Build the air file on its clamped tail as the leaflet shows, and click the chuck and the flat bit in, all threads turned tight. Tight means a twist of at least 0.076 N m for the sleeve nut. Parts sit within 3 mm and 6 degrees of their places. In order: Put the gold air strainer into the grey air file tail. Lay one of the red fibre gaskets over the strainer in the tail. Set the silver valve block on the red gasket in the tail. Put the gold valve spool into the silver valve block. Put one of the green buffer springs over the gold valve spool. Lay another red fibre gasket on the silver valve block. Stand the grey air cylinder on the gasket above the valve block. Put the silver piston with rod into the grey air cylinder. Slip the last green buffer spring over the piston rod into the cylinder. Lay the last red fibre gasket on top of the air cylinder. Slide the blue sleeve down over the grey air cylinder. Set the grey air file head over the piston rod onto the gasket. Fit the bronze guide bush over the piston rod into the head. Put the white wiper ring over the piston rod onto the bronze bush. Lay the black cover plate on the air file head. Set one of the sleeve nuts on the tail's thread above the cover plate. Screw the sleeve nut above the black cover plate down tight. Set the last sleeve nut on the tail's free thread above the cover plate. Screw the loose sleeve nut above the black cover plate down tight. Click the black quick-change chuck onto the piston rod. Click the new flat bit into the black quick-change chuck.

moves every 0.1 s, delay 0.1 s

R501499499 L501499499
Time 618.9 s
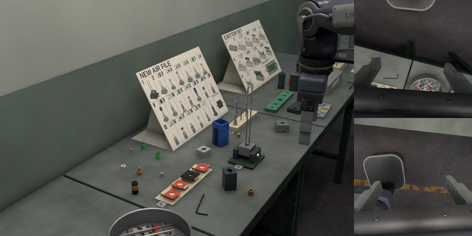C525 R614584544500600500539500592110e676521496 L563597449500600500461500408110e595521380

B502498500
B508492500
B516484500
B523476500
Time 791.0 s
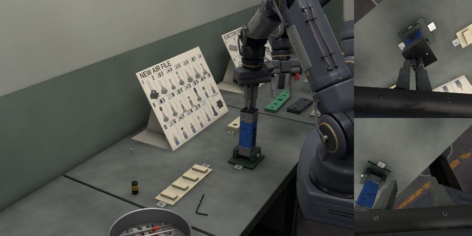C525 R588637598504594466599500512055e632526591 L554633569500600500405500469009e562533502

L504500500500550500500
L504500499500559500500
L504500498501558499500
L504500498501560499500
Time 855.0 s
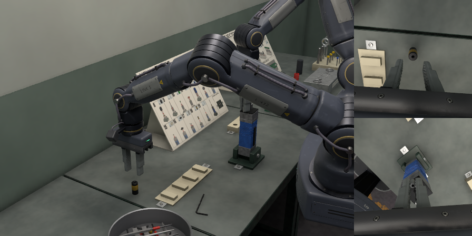C525 R549632561500600499449501586008e607530592 L463661518500600500417500556035e516565473

R504499498500440500500
R504500499500441501500e498509514
R504500499500442501500e498510515
R504500500500445500486
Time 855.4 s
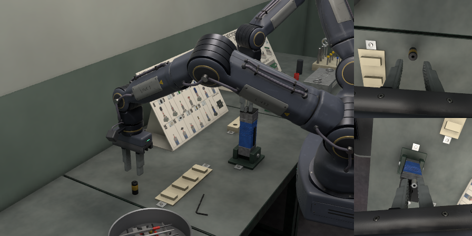C525 R550632560500600500401500514014e606533597 L463661518500600500417500556035e516565473

R503499500500464500500
R502499499500489500500
R500500499500520500500
R498500499500546500500
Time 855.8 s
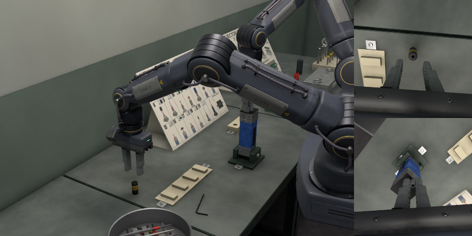C525 R551632560500600499403500476008e606535601 L463661518500600500417500556035e516565473

R498499500500557500500
R497499501500559500500
R498499501500560500500
R498500502500558500500e499496491
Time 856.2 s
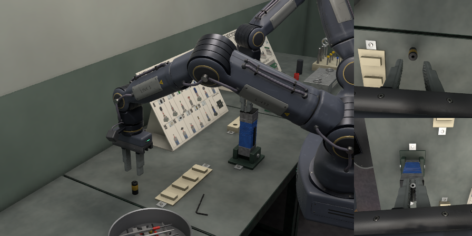C525 R549632560500600499418501558008e606532595 L463661518500600500417500556035e516565473

R499500503500557500500
R499499503500555500510
R500499502500536500506
R501500500500511500500
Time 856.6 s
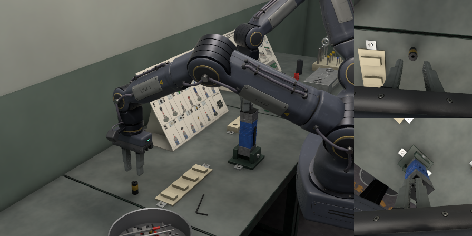C525 R548632561500600499486501599008e607529591 L463661518500600500417500556035e516565473

R502500498500480500500
R502499497500454500500
R503499498501443500500
R503500497500442501500e497508513
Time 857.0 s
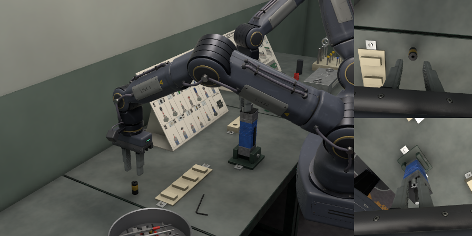C525 R549632561500600500449501586014e607530592 L463661518500600500417500556035e516565473

R504500497500441500500
R504499499500441500500
R504499499500441500500
R504500500500445500486
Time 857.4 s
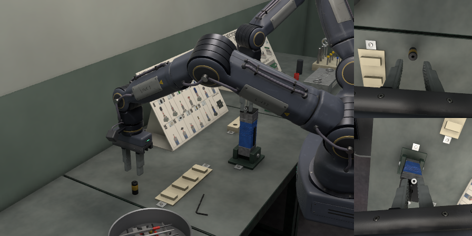C525 R550632560500600500401500514014e606533597 L463661518500600500417500556035e516565473

R503500500500463501500
R502500500500489501500
R500499499500520500500e499500498
R498499499500546500500
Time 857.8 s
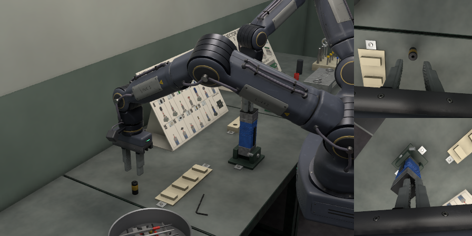C525 R551632560500600500403500476003e607535600 L463661518500600500417500556035e516565473

R496500499500557500500
R497500500500559500500
R498500501500559500500
R499500502500559500500
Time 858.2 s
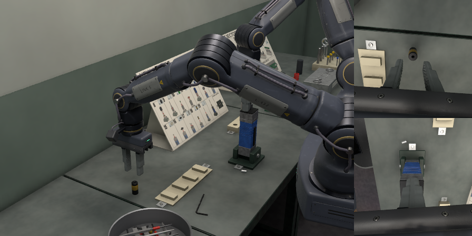C525 R549632560500600500417500556000e606532595 L463661518500600500417500556035e516565473

R499500503500560500500
R499500503500554500514
R500500502500535500500
R501500501500516500500
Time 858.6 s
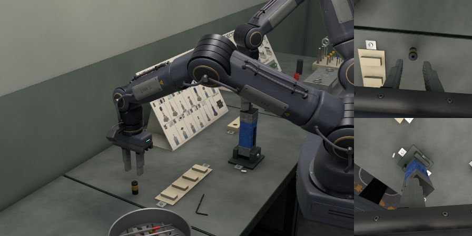C525 R548632561500600500486500599000e607529590 L463661518500600500417500556035e516565473

hold
hold
hold
R501499499
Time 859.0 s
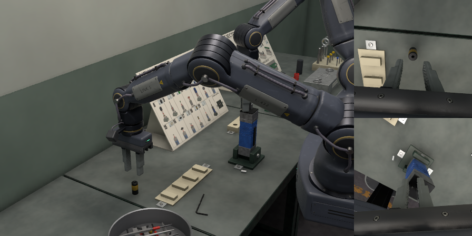C525 R549632562500600500493500600014e607529589 L463661518500600500417500556035e516565473

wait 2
R501499498500476501500e497504508
R502500497500451501500
R503500498500441500500
R503500497500441500500
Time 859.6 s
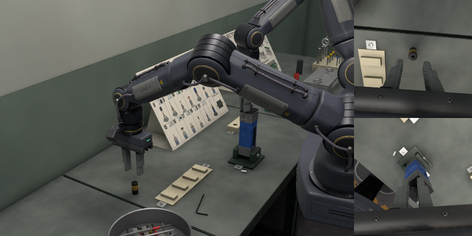C525 R549632561500600500458500591014e607530592 L463661518500600500417500556035e516565473

R503499497500442500500
R504499499500441500500
R504500499500441500500
R504500500500446501486e499510514
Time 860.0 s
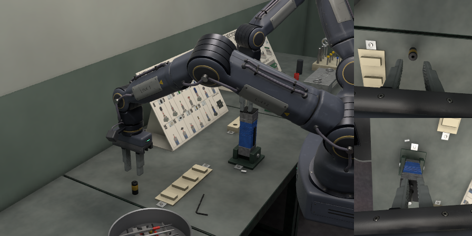C525 R550632560500600500403500524014e606533597 L463661518500600500417500556035e516565473

R503499500500463501500
R502499500500488500500
R500500499500521500500
R498500499500546500500
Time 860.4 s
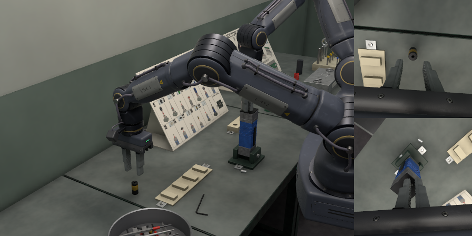C525 R551632560500600500404500472000e606535601 L463661518500600500417500556035e516565473

R498500500500557500500
R498500501500559500500
R498500501500559500500
R498500501500559500500
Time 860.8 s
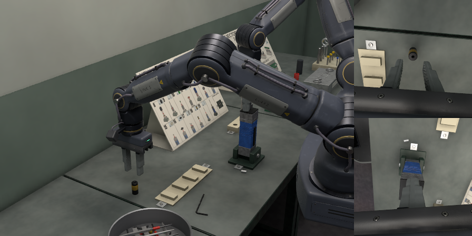C525 R550632560500600500412500547000e606532595 L463661518500600500417500556035e516565473

R499500502500559500500e500496492
R499500503500554500514
R500500502500536500500
R501500500500511500500
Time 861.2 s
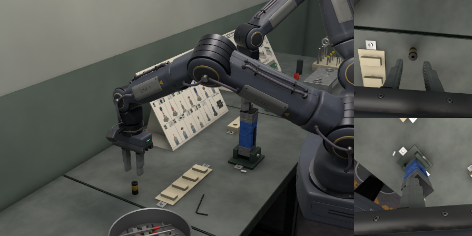C525 R549632561500600500479500598000e607529591 L463661518500600500417500556035e516565473

R501500499500479500500
R502500497500454500500
R503499497500444500500
R503499497500442500500
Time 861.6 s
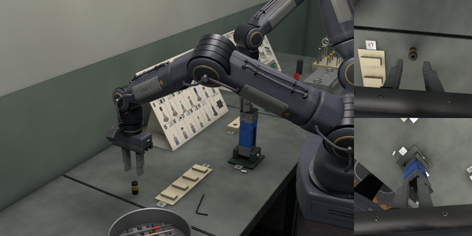C525 R549632561500600500458500591014e606530592 L463661518500600500417500556035e516565473

R504500498500442500500
R504500498500441500500e499509516
R504499499499441500500
R504499500500444500486
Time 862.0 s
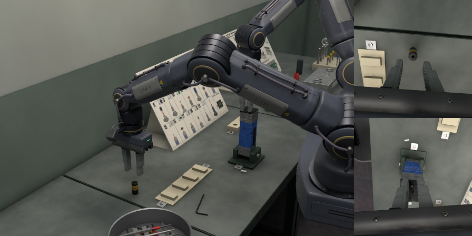C525 R550632560500600500403500525014e606533597 L463661518500600500417500556035e516565473

R503499500500464501500
R502500499500488500500
R500500500500520500500
R498500499500546500500
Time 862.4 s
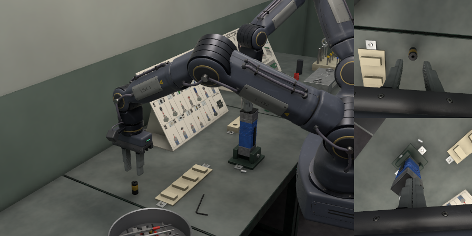C525 R551632560500600500404500472000e606535600 L463661518500600500417500556035e516565473

R498500500500557500500
R497500500500560500500
R498500501500559500500
R498500502500558500500
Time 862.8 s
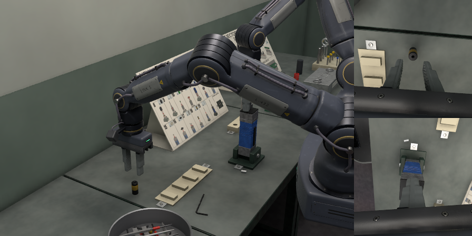C525 R549632560500600500412500548000e606532595 L463661518500600500417500556035e516565473

R499500503500558500500e500496493
R499500503500555500514
R500500502500536500500
R501500500500511500500
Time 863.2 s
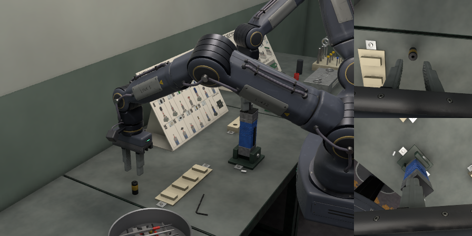C525 R549632561500600500480500598000e607529591 L463661518500600500417500556035e516565473

R501500498500479500500
R502500497500454501500
R503499497500444501500
R504499497500441500500
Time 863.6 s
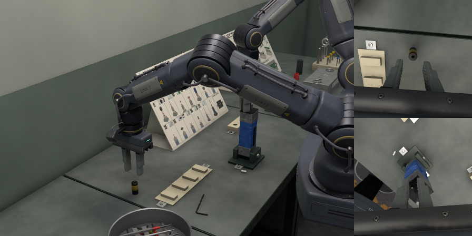C525 R549632561500600500458500591014e606530592 L463661518500600500417500556035e516565473

R503499498500441500500
R504500499500441500500e498510515
R504500499500442500500
R504499500500445500486
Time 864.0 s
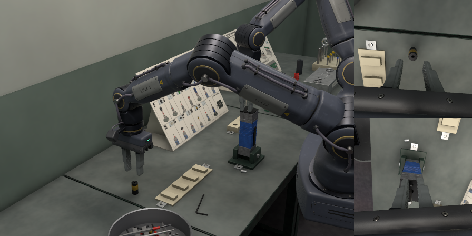C525 R550632560500600500403500524014e606533597 L463661518500600500417500556035e516565473

R503499500500464501500
R502500499500489500500
R500500499500520500500
R498499499500546500500
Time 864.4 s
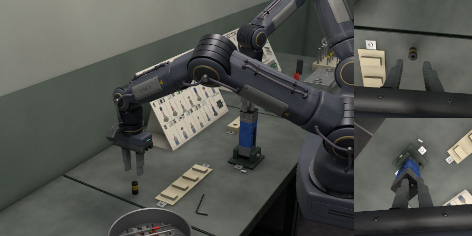C525 R551632560500600500404500472014e606535600 L463661518500600500417500556035e516565473

R495499500500556501500
R496500501500559500500
R498500501500559500500
R499500501500559500500e499495491
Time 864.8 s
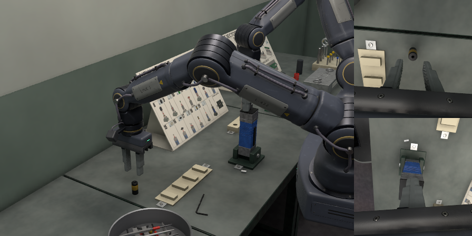C525 R549632560500600500412501547000e606532595 L463661518500600500417500556035e516565473

R499500502500559500500
R499500503500555500514
R500500502500536500500
R501500500500512500500
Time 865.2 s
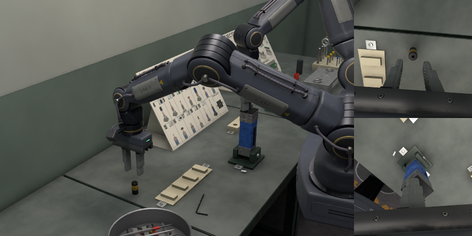C525 R548632561500600500479501598000e607529591 L463661518500600500417500556035e516565473

R502500498500480500500
R503499497500454500500
R503499497500442501500
R503500497500440501500e497509514
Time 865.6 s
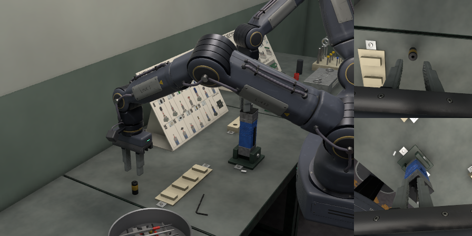C525 R549632561500600500459501591014e607530592 L463661518500600500417500556035e516565473

R503500498500442500500
R504499499500441500500
R504499499500441501500
R504500500500446500486
